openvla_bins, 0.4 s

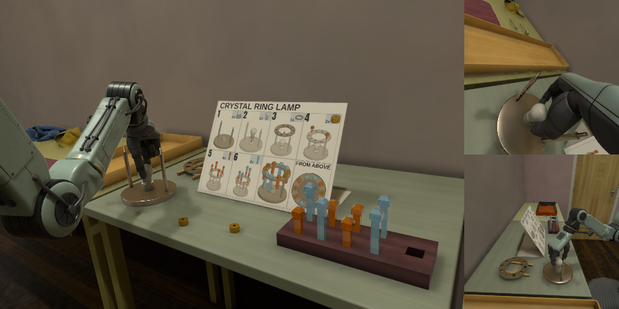R -259 43 1004, 9 95 29, 1 -29 96, 30, tips 18 23 149, 21 89 150, 8 54 84, -14 50 75. Base. Camera 397, -9 -95 -29

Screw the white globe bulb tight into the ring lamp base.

128 128 128 128 128 128 23 114 139 127 142 117 128 128 128 128 128 128 128 128 128 128
